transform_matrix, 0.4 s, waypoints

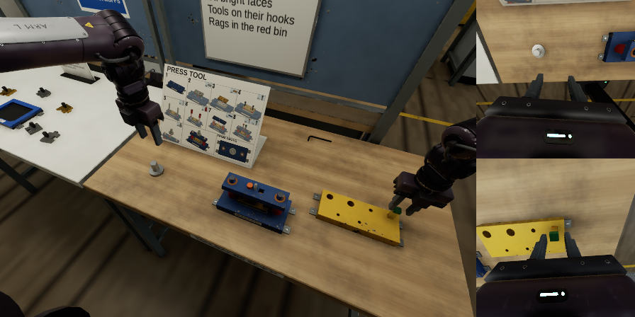R 535 -387 86, 0 1 -100, -22 -97 0, 35. L 554 347 223, 0 0 -100, -34 -94 0, 49. Base. Camera 134 13 667, 65 12 -75, 18 -98 0
right matrix: 0.975 -0.224 -0.005 0.535 -0.224 -0.975 0.006 -0.387 -0.006 -0.005 -1.000 0.086; gripper: 0.035
left matrix: 0.941 -0.339 -0.001 0.554 -0.339 -0.941 0.001 0.347 -0.001 -0.001 -1.000 0.223; gripper: 0.049
base: 0.000 0.000 0.000

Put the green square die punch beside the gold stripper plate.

right matrix: 0.976 -0.220 -0.002 0.536 -0.220 -0.976 0.004 -0.386 -0.003 -0.003 -1.000 0.079
left matrix: 0.941 -0.339 -0.001 0.553 -0.339 -0.941 0.000 0.348 -0.001 0.001 -1.000 0.223
base: 0.001 0.000 0.000
